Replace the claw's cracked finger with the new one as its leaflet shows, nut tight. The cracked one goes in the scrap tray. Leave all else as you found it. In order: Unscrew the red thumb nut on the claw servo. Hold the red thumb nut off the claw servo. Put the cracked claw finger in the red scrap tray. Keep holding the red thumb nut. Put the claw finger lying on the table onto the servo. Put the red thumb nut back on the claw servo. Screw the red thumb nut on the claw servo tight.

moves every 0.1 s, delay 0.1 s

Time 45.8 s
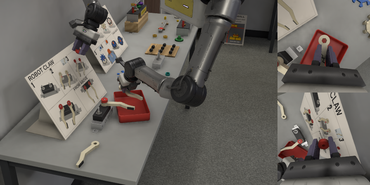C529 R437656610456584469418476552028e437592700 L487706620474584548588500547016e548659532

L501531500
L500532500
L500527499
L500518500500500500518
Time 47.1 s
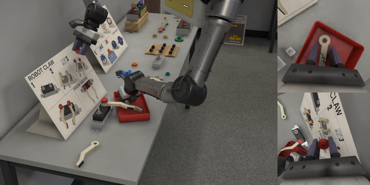C529 R437656610456584469418476552028e437592700 L487721620474584548588500547034e549661536

L498455497499501501500
L497448492498503501510
L492450479495507502500
L487460465491511502500
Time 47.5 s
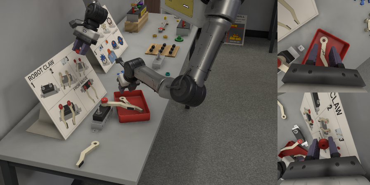C529 R437656610456584469418476552028e437592700 L486702618474584547589502545034e547658531

L483476453488515503500
L481488446487518503500
L480497442486519502500
L479499442487519502500
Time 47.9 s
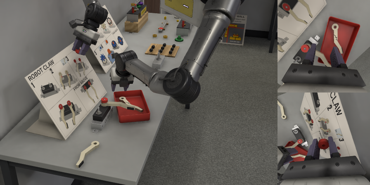C529 R437656610456584469418476552028e437592700 L479694598480591537597512523044e539646518

L480501443487519501500
L480501442487520501500
L480501442487520500500
L479500443488520500500
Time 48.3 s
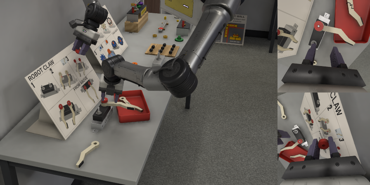C529 R437656610456584469418476552028e437592700 L471694574487596525599515493044e534633508

L480500443488520499500
L480500443489521498500
L480502443489521497500
L480507444489520497500
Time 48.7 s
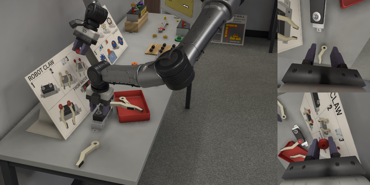C529 R437656610456584469418476552028e437592700 L463694550494599511592510463044e531623503

L484521454491517497500
L488536465493514497500
L494544481496508498500
L498543493
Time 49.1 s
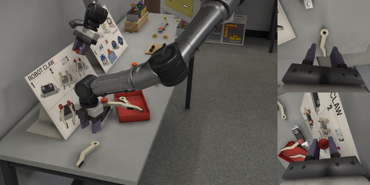C529 R437656610456584469418476552028e437592700 L457704532500600501582500442044e526622505

L500531499
L500515501
L499504500
hold
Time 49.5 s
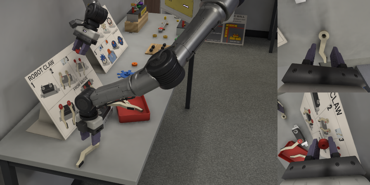C529 R437656610456584469418476552028e437592700 L456714532500600500581500441044e524627511

hold
hold
hold
L496511496
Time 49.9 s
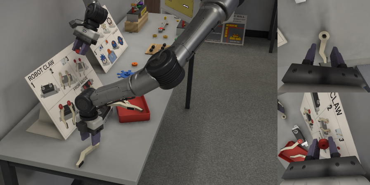C529 R437656610456584469418476552028e437592700 L456715532500600500581500441044e524628512

L493521493
L494526494
L497523497
L500515499
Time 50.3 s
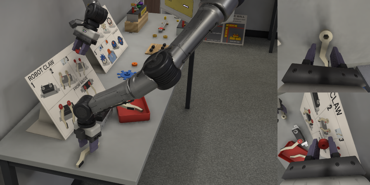C529 R437656610456584469418476552028e437592700 L454723529500600500581500442044e522631517

L500506500
hold
hold
L500500500500500500460
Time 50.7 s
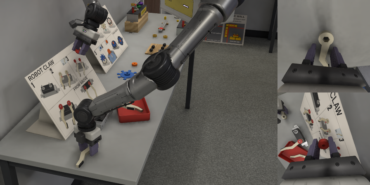C529 R437656610456584469418476552028e437592700 L454725529500600500581500442044e521633520

L500500500500500500460
L500500500500500500460
hold
L500500500500500500461
hold
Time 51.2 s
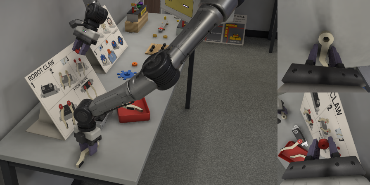C529 R437656610456584469418476552028e437592700 L454725529500600500581500441030e521633520

hold
hold
hold
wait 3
L500486500
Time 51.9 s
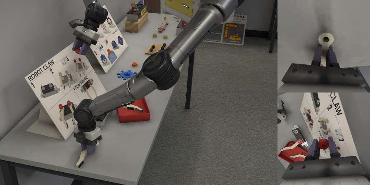C529 R437656610456584469418476552028e437592700 L454725529500600500581500442017e521633520

L500470500
L499454498
L500447500500499500500
L502445506500493500500
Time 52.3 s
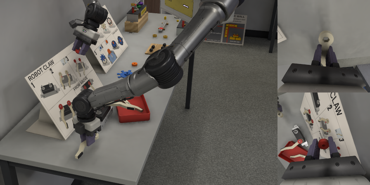C529 R437656610456584469418476552028e437592700 L454712529500600500581500442017e523628513

L505449513501485499500
L508465521501475499500
L510482528500467500500
L512495533500463500500
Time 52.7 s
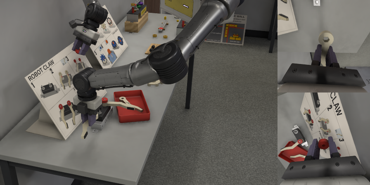C529 R437656610456584469418476552028e437592700 L456695535500600500593500464016e526619504

L512499534500462500500
L512500532500462500500
L512499532500461500500
L512500532501461500500
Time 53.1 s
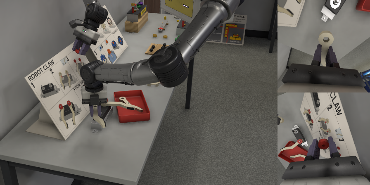C529 R437656610456584469418476552028e437592700 L461694549500600499598500517016e526622506

L512500532501462500500
L512500532500462500500
L512501531500462500500
L511504529500465500500
